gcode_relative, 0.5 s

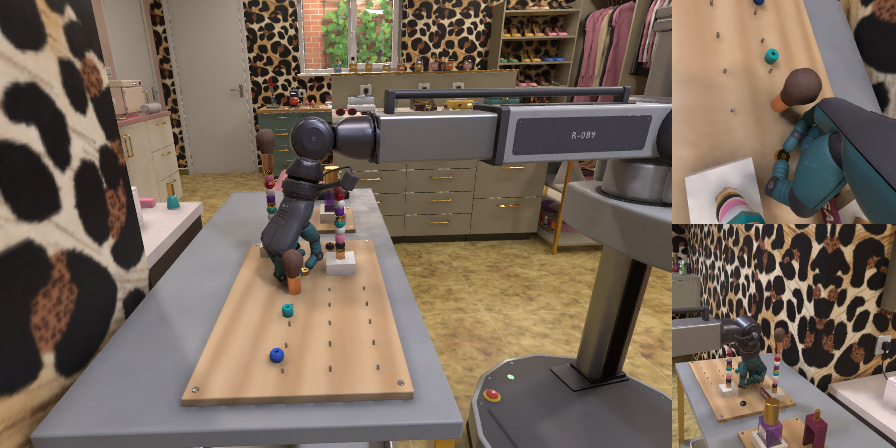R 736 -4 -3, -28 -17 -95, 82 47 -33, 0, tips 18 33 104, 19 58 102, 6 34 81, -8 30 74, -17 31 65. Base. Camera 808 599 316, -20 -91 -35, -98 22 -2

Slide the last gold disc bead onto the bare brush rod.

G91 G1 X1.0 Y1.9 Z12.0 A-0.3 B0.6 C-4.8 S0.0
M100 (middle) 0.1 0.0 -2.6
M100 (ring) 0.2 -0.1 -3.4
M100 (little) 0.3 0.2 -1.8
